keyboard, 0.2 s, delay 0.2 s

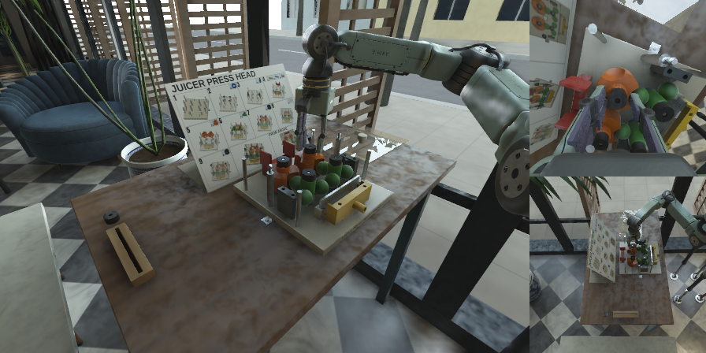R 120 308 637, 0 100 0, 86 0 -50, 39. Base. Camera 422, -1 54 84, 100 1 0

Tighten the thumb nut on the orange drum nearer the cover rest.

> s1 q13
